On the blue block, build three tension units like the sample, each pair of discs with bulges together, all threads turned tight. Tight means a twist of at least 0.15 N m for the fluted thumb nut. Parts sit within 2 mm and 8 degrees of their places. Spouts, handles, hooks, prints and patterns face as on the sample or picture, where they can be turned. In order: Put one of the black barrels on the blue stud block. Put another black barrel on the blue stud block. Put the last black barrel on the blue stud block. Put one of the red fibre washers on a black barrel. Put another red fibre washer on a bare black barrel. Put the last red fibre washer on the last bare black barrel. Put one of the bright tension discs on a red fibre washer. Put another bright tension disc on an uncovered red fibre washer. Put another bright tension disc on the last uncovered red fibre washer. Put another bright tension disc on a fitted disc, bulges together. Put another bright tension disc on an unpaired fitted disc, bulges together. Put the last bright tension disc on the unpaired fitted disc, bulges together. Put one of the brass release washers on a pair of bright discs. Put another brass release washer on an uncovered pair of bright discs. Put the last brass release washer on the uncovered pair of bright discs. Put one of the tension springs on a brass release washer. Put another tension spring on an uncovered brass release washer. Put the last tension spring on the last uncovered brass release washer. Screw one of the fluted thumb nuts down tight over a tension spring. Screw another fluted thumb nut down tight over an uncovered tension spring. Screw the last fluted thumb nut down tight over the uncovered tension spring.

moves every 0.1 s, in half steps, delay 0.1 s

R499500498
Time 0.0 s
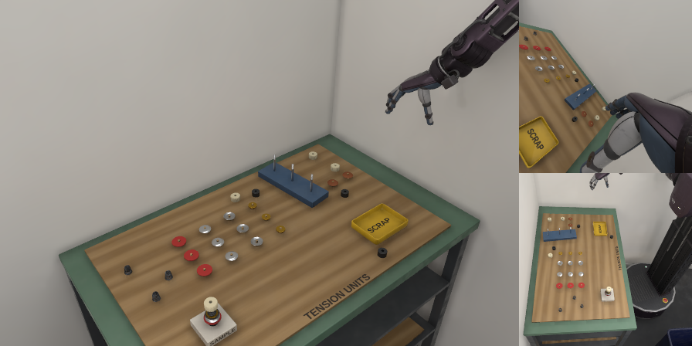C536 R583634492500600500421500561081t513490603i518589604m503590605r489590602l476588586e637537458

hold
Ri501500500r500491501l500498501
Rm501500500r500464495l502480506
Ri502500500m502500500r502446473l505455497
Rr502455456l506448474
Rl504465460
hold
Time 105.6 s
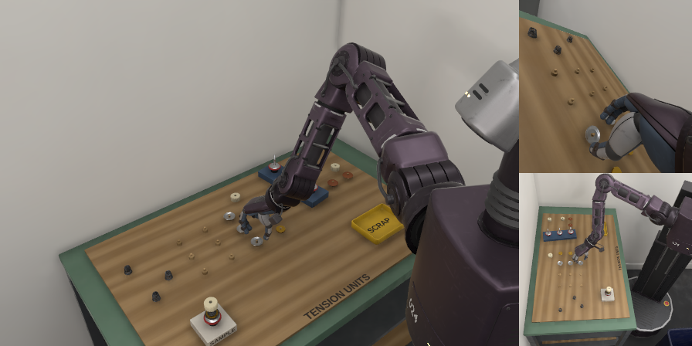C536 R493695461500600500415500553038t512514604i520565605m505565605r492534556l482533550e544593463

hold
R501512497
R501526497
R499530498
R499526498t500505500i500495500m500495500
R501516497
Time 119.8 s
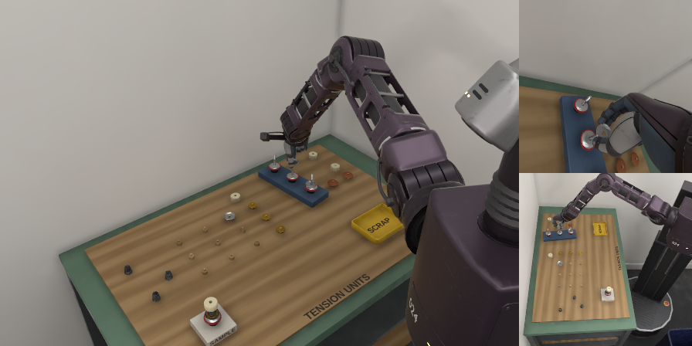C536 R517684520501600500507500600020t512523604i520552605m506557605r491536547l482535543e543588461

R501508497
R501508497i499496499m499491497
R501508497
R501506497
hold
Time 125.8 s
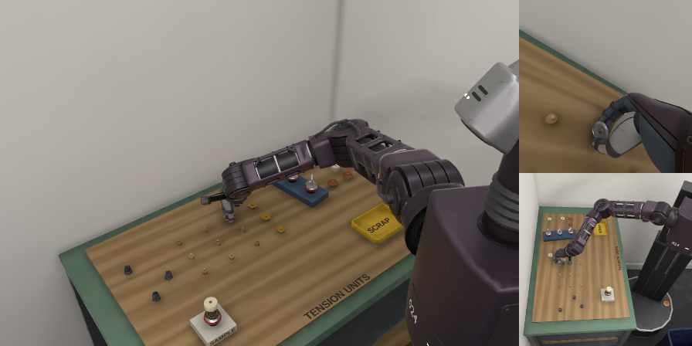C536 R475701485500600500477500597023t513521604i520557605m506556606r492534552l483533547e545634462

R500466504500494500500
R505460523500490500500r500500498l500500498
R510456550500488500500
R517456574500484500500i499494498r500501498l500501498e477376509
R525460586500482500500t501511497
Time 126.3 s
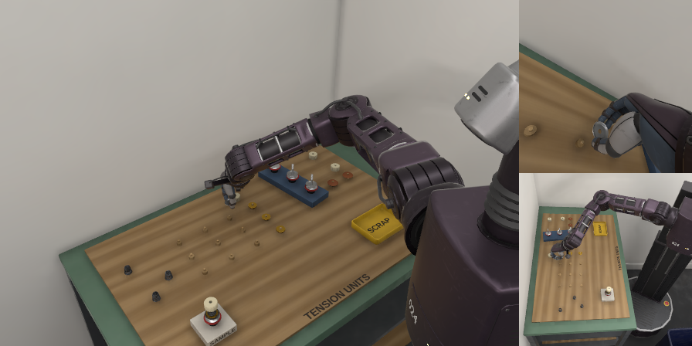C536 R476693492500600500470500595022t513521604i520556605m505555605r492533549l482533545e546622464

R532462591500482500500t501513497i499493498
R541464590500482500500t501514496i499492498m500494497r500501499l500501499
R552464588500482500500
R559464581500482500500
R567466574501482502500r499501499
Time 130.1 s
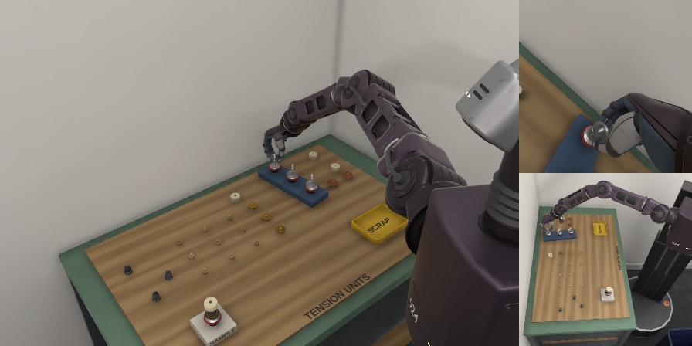C536 R506689532499600500438500579022t512521604i520556605m505555605r491536547l482535543e551610466

R500516496500500500500t500504499i500498499m500499499
Rt500499500i500501500m500501500
R500496496t500497500i500503500m500503500
R500492496t500495500i500505500m500505500
R500478496500502500500t501493500i500508500m500509500r500498502l500499503
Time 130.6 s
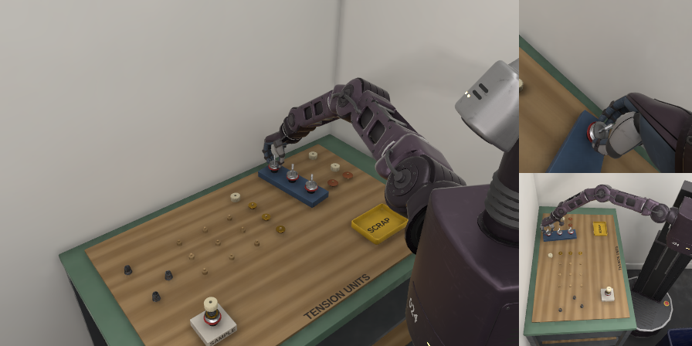C536 R506693532499600500438500579025t512519604i520558605m505557605r491536547l482535543e550613466

R500460496500506500500t501495500i500506500m500507500r500499503
R497438495500508500500t501498500i500503500m500504500r500498506l501498505
R487430494500510500500r500499504l500500503
R462448488500512500500
R437476478499516498500t500501500m500499500r500500503l500500503
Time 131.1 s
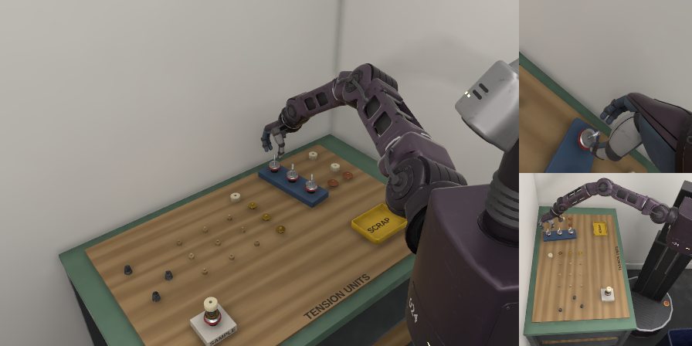C536 R505682532499600500442500581038t513514604i520565605m505565605r491534552l482533547e552604466

R415504461499518498500t500506500i500498500m500498500l501499502
R408520446500520500500t500503500i500497500m500497500l501499502
R423528428501522502500t500505500
R447530410501522502500t500499500i499500500m501500500
R482528398503522501500t500505500i500498500m500498500
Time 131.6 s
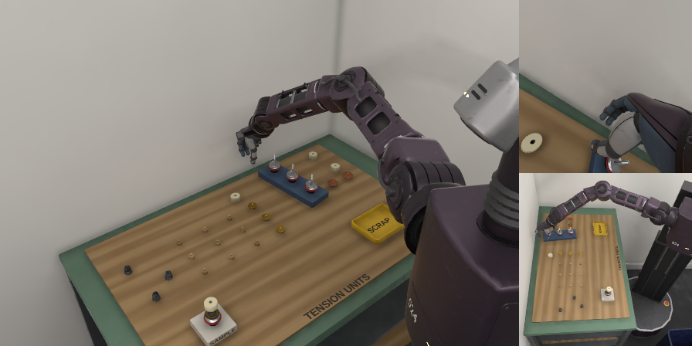C536 R487683522501600499456501590032t513518604i520562605m505562605r491534555l482533550e546608465

R510530395503522501500t500499500i500499500m500499500
R529532409501520502500i500499500m500499500
R532536426498518501500
R526534454498514501500t500498500
R515530474500512500500
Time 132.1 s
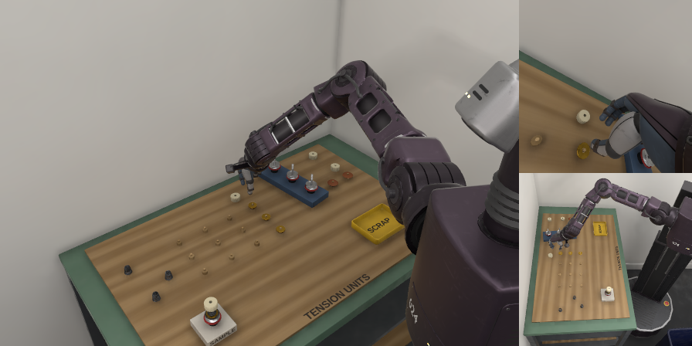C536 R488691499500600500472500596031t513518604i520561605m505561605r491534555l482533550e546604465

R507518489
hold
hold
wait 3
R500500500
hold
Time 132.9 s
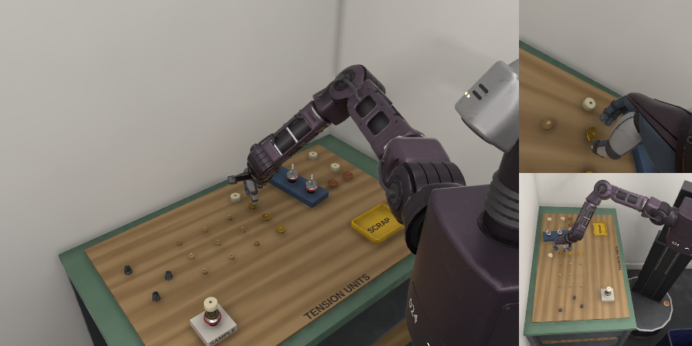C536 R490695496500600500477500597032t513517604i520561605m505561605r491534555l482533550e546606465

hold
hold
R501512497
R499524498
R499530498
R500526500t500505500i500496500m500495500
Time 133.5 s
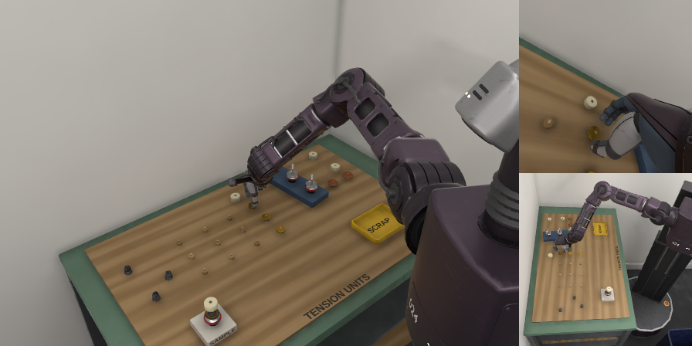C536 R490699496500600500477500597032t513517604i520561605m505561605r491534555l482533550e546610465

R501516497
R501506497500500500500i500496500
R501502497t500504500i500496500m500495500
Rt500504500i500496500m500495500
Ri500496500
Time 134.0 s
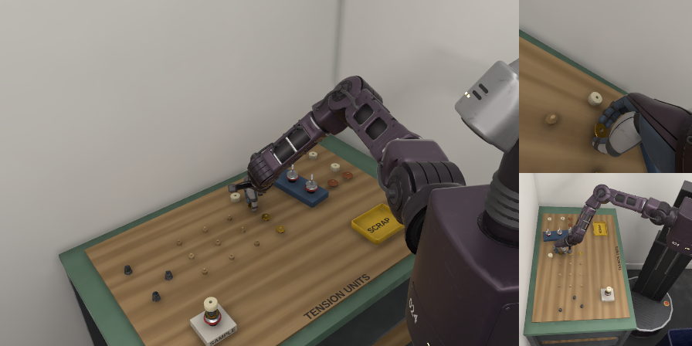C536 R490702496500600500477500597022t513522604i520557605m505556605r491534555l482533550e546612465

Rt500499500i500495500m500501500
Rt500505499i500498500m500498499
Rt501511497i499497499m500495498r500500498l500500498
Rt501512497l501500498
Rt501508498m500497499r500500498
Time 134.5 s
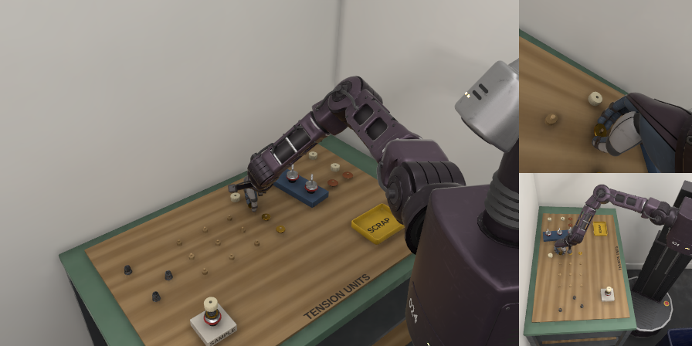C536 R490702496500600500477500597018t513523604i520554606m505553605r491534555l482533550e546612465

Rt501509497i500495498m500496498r500500498l501500498
R499496498r500500498
R501486497t501510497i499494498m500494498r500500498l500500498
R502474499r500500498l500500498
R503464505t501511498r500500498
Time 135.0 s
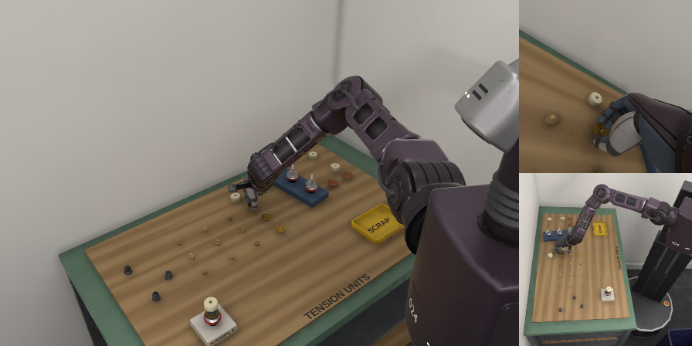C536 R490701496500600500477500597017t513524604i520554605m506553605r492534552l483533547e546611465

R511454521t501511497r500500498l500500498
R521444546t501512497i500494498r500501498
R532438567r500501498l500501498
R539440582
R542444591i499493499r500501499
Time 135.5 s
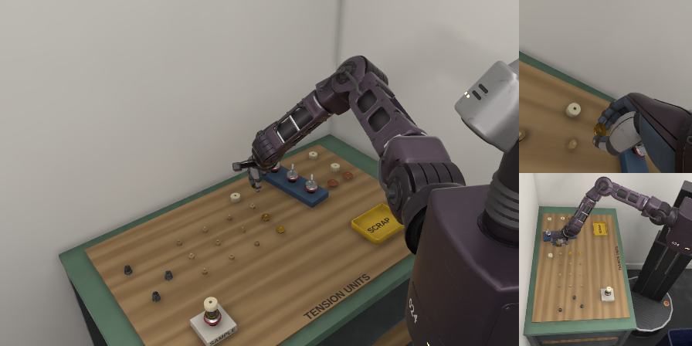C536 R494689504500600500477500597016t513524604i520554605m506552605r492534549l482533544e547600464

R542450594500500500500t501513497r500501499l500501499
R538464589t502514496i498492498m499494498
R537488578r500501499
R528508558
R515522533
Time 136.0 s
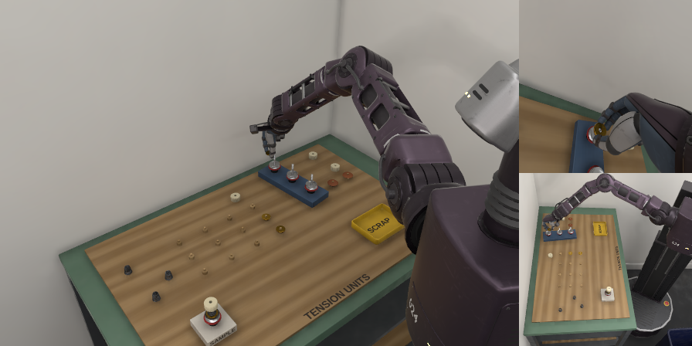C536 R504680527500600500477500597016t513525604i520554605m505552605r492536547l482535543e548597464

R505520511
R502512499
hold
hold
hold
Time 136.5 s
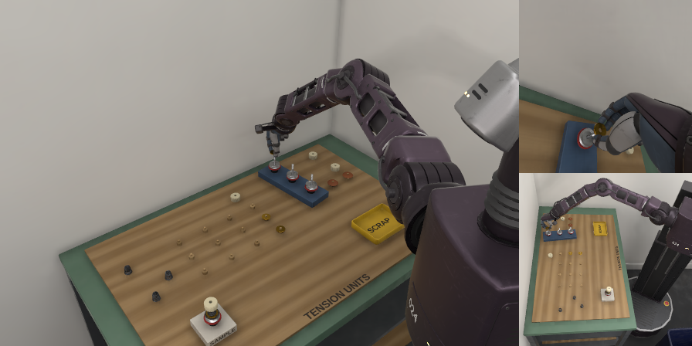C536 R506683532500600500477500597016t513525604i520554605m505552605r492536547l482535543e548603465

hold
hold
R500500496
R499500494
hold
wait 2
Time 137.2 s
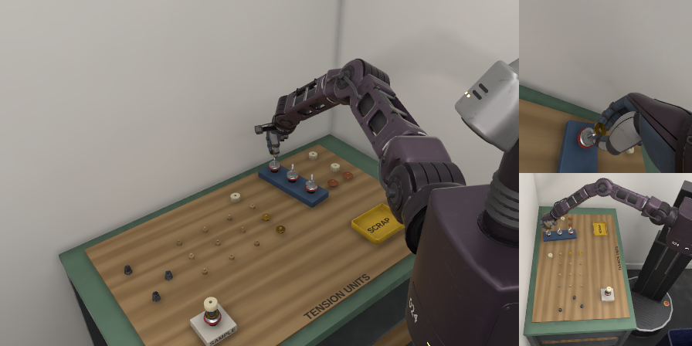C536 R506683532500600500477500597016t513525604i520554605m505552605r492536547l482535543e548603465

R502500496
hold
R502504496
R502508496
R502510496
R501510497
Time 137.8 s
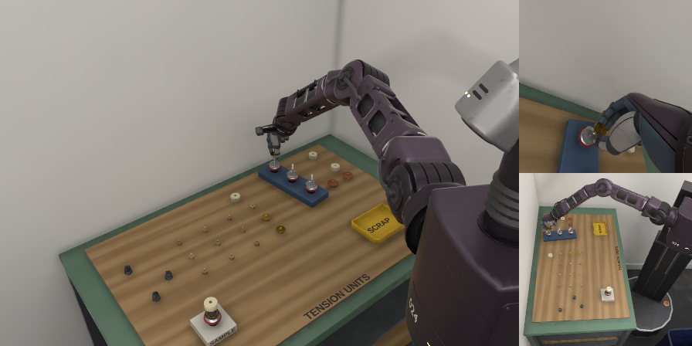C536 R506685532500600500477500597016t513525604i520554605m505552605r492536547l482535543e548603465

hold
R500502496
Rt500514496
hold
hold
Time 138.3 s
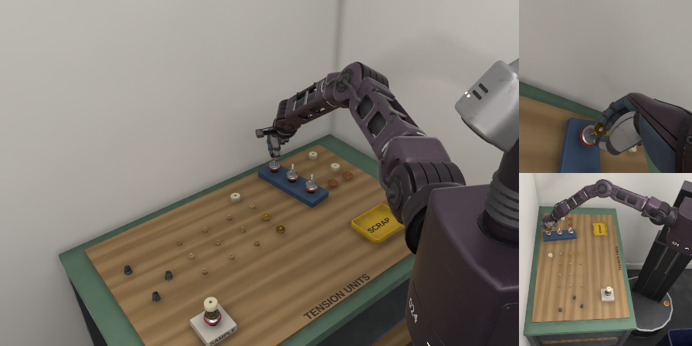C536 R506686532500600500477500597016t513525604i520554605m505552605r492536547l482535543e548604465

R501510497
R501522497
R500526496
R500522496t502510497i499494498m500496498
R501512497t501504499i500498499m500499499
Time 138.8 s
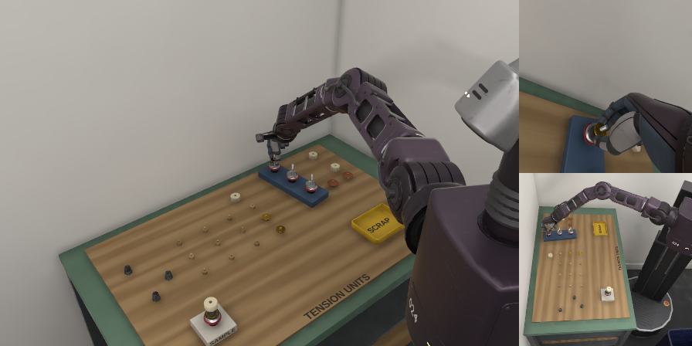C536 R506690532500600500477500597015t512525604i520554605m505552605r492536547l482535543e547607465

Rt500499500i500501500m500501500
Rt500497500i500503500m500503500
R500498496t500495500i500505500m500505500
Rt500493500i500508500m500509500r500500503l500500502
Rt500495500i500505500m500507500r500499503l500499502
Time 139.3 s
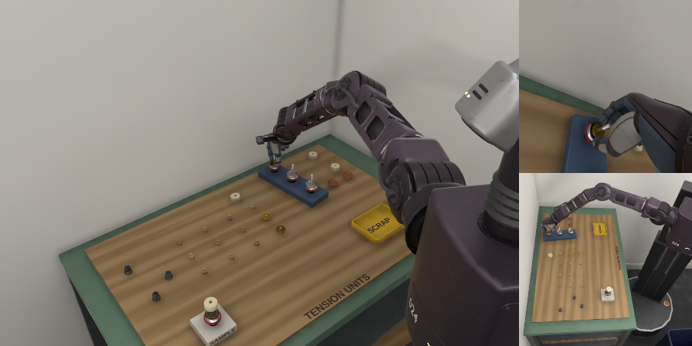C536 R506691532500600500477500597024t512521604i520558605m505556605r492536547l482535543e547609465

Rr500498506l501498505
Rr500499504l500499503
R500496496
R500494496r500500502l500500501
R500480496l500500501
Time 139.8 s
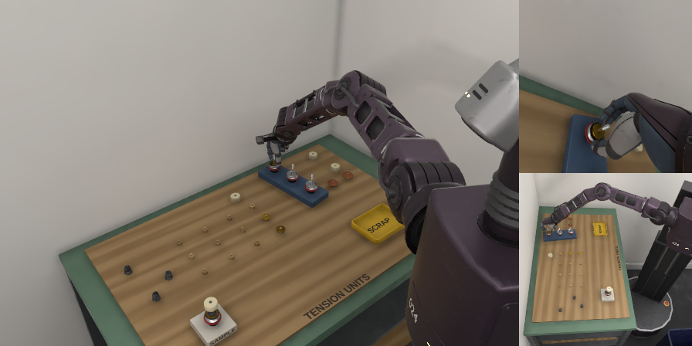C536 R506691532500600500477500597032t512517604i520562605m505562605r492535553l482533547e547609465

R500464496r500500502
R499444491r500500502l501500503
R498438482t501500500
R495454458
R491480433
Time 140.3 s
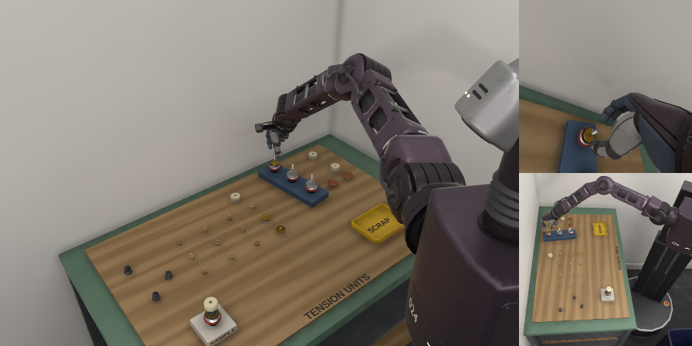C536 R506680530500600500477500597033t512517604i520562605m505562605r492534556l482533550e548600465

R487506410
R485520396
R484528390
R482528391
R483530393
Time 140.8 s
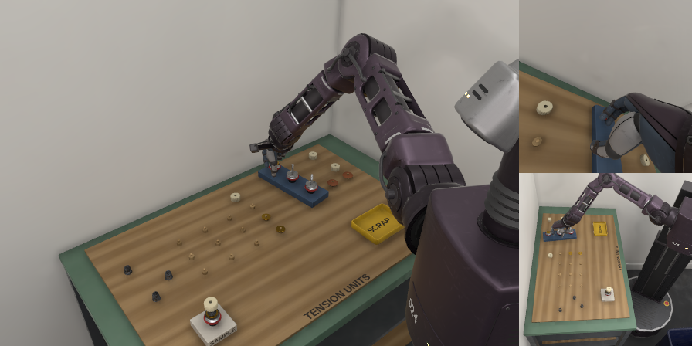C536 R503683507500600500477500597033t513517604i520562605m505562605r492534556l483533550e549589462

R484532397
R486538412
R489540429
R494538457
R498530478
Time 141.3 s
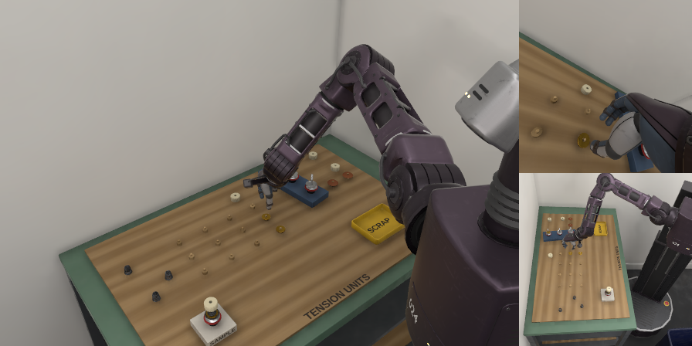C536 R500692485500600500477500597033t513517604i520562605m505562605r492534556l483533550e549595464

R499518491
hold
hold
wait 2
R500498500
R501498502
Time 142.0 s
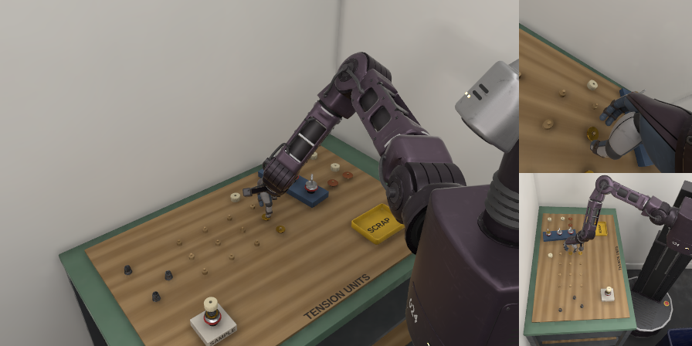C536 R499695484500600500477500597033t513517604i520562605m505562605r492534556l483533550e548599465

hold
hold
hold
R499512498
R499526498
R499532498
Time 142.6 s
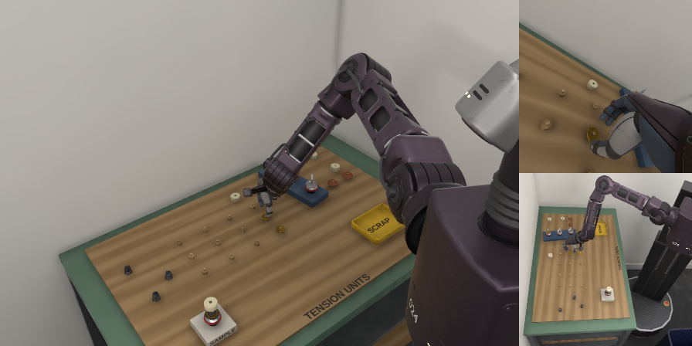C536 R499697484500600500477500597033t513517604i520562605m505562605r492534556l483533550e548600465

R499526498t500505500i500495500m500496500
R501516497
R501508497m500496500
Rt500504500i500495500m500496500
R499502498t500504500i500495500m500496500
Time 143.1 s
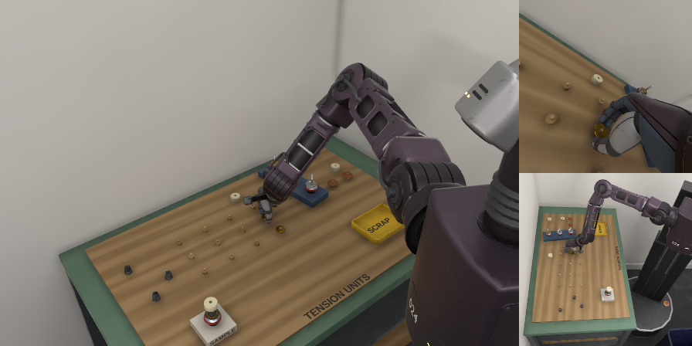C536 R499702484500600500477500597024t513521604i520557605m505558605r492534556l483533550e547605465

Rm500496500
Rt500499500i500499500m501496500
Rm501495500
Rt500505499i500497499m500499499l500500499
Rt501511498i499495499m500498499r500500498l500500498
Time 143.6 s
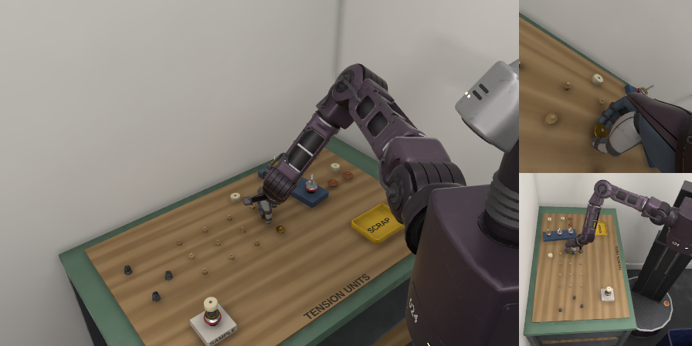C536 R499702484500600500477500597020t513521605i520554605m506553606r492534556l483533550e547605465

Rm499499499
Rt501508498i499496499r500500497l500500498
R501494497t501509497i499494498m500497498l500500498
R500488500t501510497m500496498r500500498
R498478501500502500500t501511497i499493498m500495498r500500498l501500498
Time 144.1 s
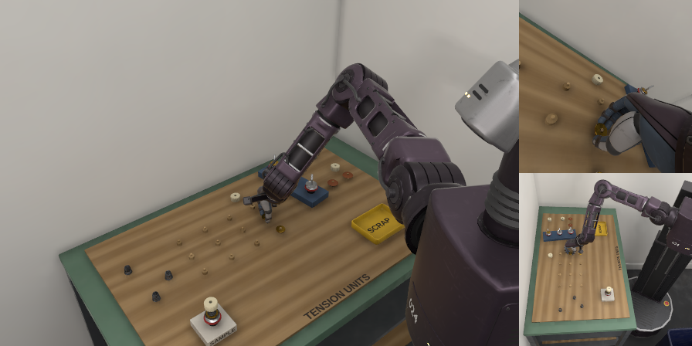C536 R499702484500600500477500597017t513524604i520554605m505554605r492534553l482533547e547605465

R498470504500506500500r500500498
R499460517500512500500i499493498r500500498l500500498
R497450542500516500500t501512497r499500498l500500498
R502446564500520500500i499492498r499500498
R510450581500522500500r500500498l500501498e499468494
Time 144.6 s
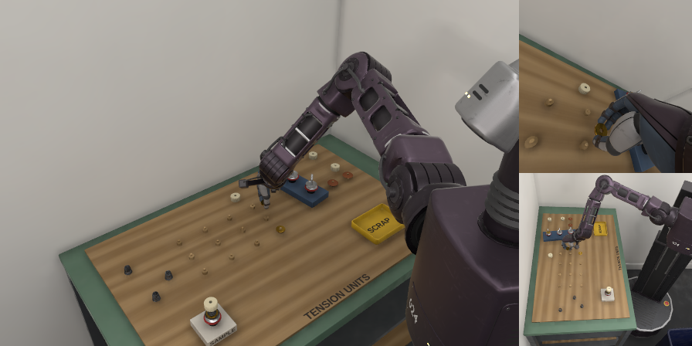C536 R499692490500600500486500599016t513524604i520554605m505553605r492534550l482533545e548599465

R520452586500524500500r500501498
R534454585502524499500t501513497
R550456577502526499500t501513496m500495498l500501499
R563464567502526499500r500501499
R567478555500524500500
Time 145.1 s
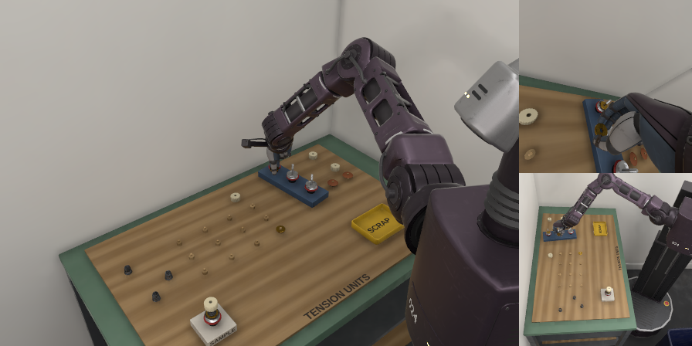C536 R507681511500600500507500600016t513525604i520553605m505553605r492535548l482535543e549591463

R560498540500520500500t502514496i499491497m500494498r500501499
R544514525502518499500
R525524510502514499500i498491497
R510520501502508499500
R503510498
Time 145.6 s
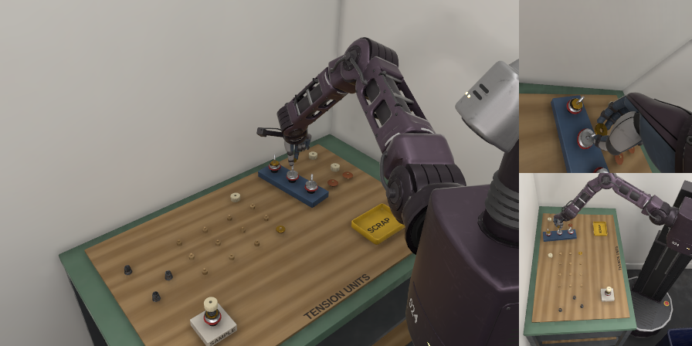C536 R518683519500600500523500597016t513525604i521553605m505553605r492536547l482535543e550591463

hold
R501498497500502500500
hold
hold
R498500497
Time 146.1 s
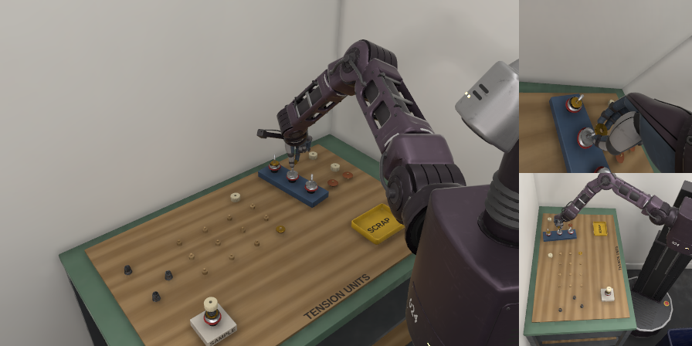C536 R518683520500600500524500597016t513525604i520553605m505553605r492536547l482535543e550592463

hold
R498502497
R499504498
R499506498
R499508498
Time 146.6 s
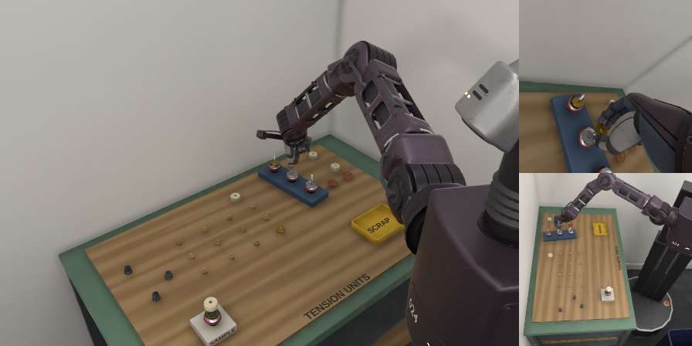C536 R518684520500600500524500597016t513525604i520553605m505553605r492536547l482535543e549593464

R499508498
R501508497
R501506497
hold
hold
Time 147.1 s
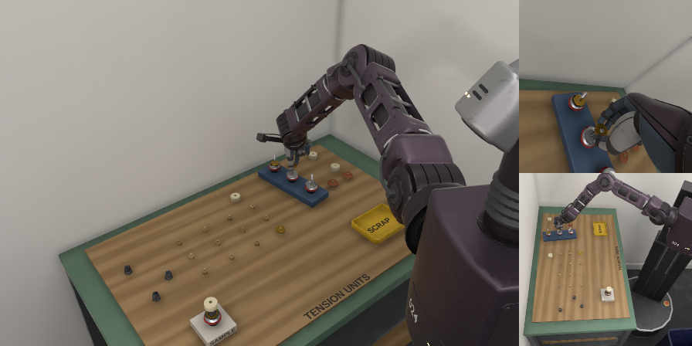C536 R518686520500600500524500597016t513525604i520553605m505553605r492536547l482535543e549595464

hold
hold
hold
R500498496
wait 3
R499510498
R499520498
R500526496
R501522497t501511497i499494498m500496498
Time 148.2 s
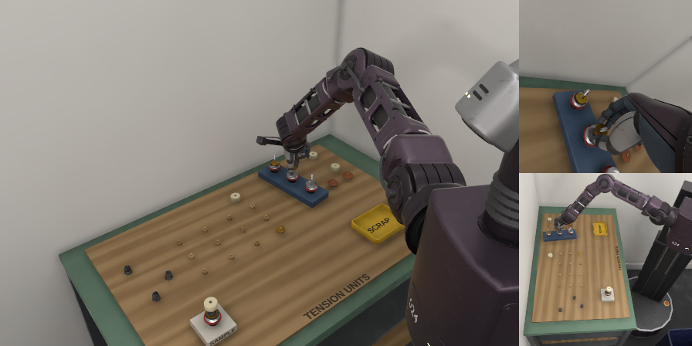C536 R518689519500600500524500597016t513525604i520553605m505553605r492536547l482535543e549596464

Rt500504499i500498499m500498499
Rt500499500i500501500m500501500
R499496498t500497500i500503500m500503500
R499492498t500495500i500505500m500505500
R501478497500496500500t500493500i499508500m500508500r500500503l500499503
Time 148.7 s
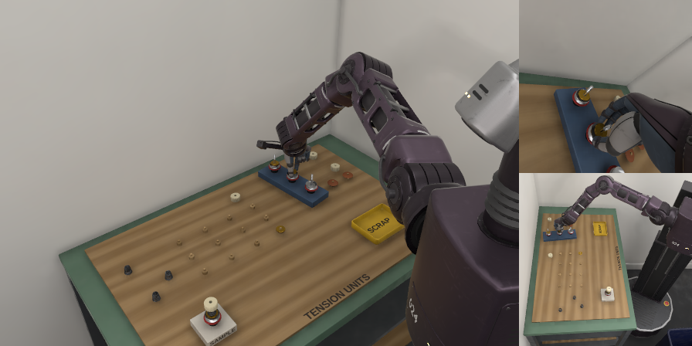C536 R518691519500600500524500597020t513522604i521555605m505555605r492536547l482535543e549599465

R500462496500494500500t500495500i499506500r500499503
R495446491500492500500m500503500r500498506l500498505
R488440484500490500500r500499504l500499502
R474456465500486500500r500500503
R459482441500482500500r500500503l500500501
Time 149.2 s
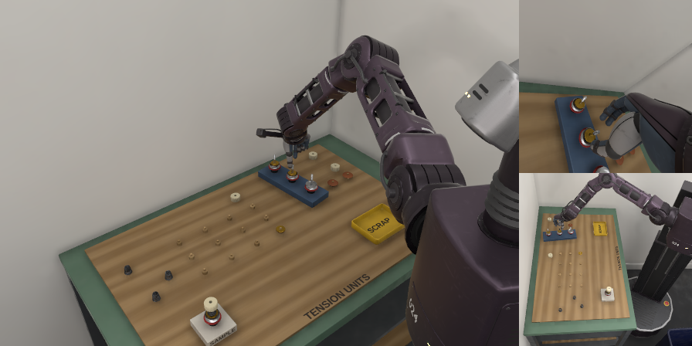C536 R517680518500600500518500598032t513517604i520562605m505562605r492534552l482533547e550590463

R450506418500478500500r500500502
R451520406500478500500
R462528397500478500500r500500501l501500503
R475530391498476501500l501500502
R491530390498476501500
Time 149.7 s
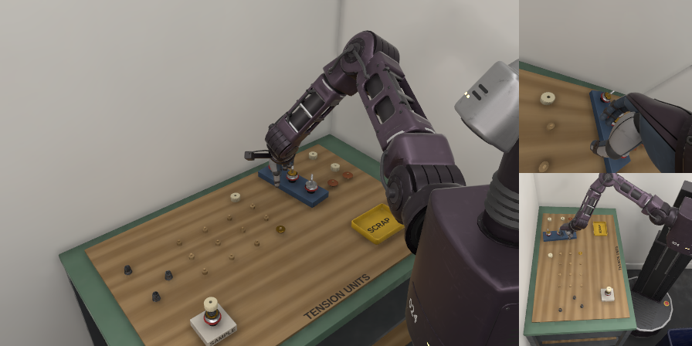C536 R506683496500600501499499600033t513517604i520562605m505561605r492534555l482533549e550588462

R504532392500478500500
R513536407500480500500
R514540428500482500500
R512538455498484501500
R507532477499488498500
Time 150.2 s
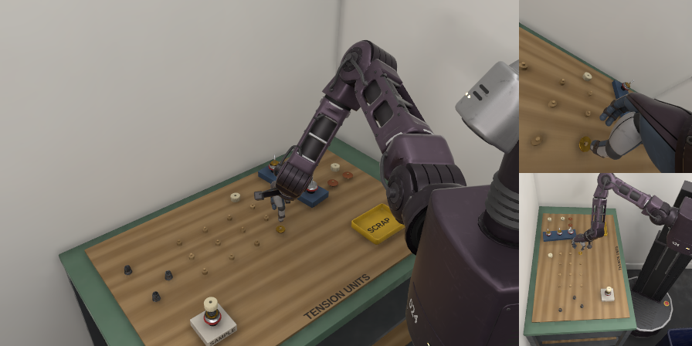C536 R507692473500600501481499598033t513517604i520562605m505561605r492534555l482533550e549593464

R504518491
hold
hold
hold
R499512498
R499526498
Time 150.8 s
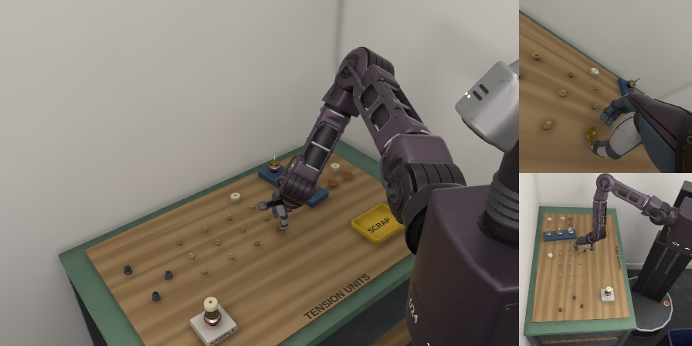C536 R508696472500600500477500597033t513517604i520562605m505561605r492534555l482533550e549596464

R499530498
R499524498t500505500i500495500m501496500
R501516497
Rt500505500m500496500
R499502498t500504500i500495500m500496500
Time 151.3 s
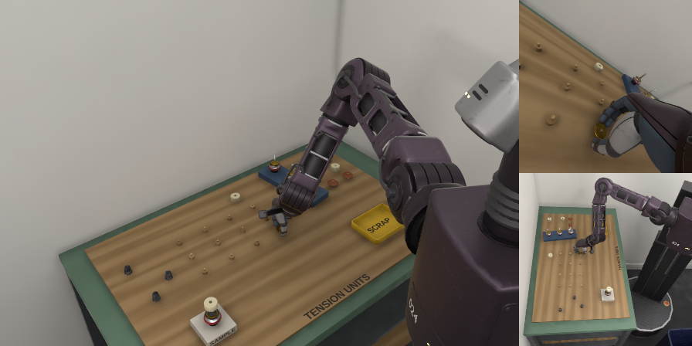C536 R508702472500600500477500597025t513520604i520558605m506558605r492534555l482533550e548602465

R499502498t500504500i500495500m500496500
Rt500504500i500495500m500496500
Rt500499500i500499500m500496500
Rt500504499i500498499m500499500
Rt501510497i499495498m500497498r500500498l500500499
Rt501514496i499494498m500496498l500500498
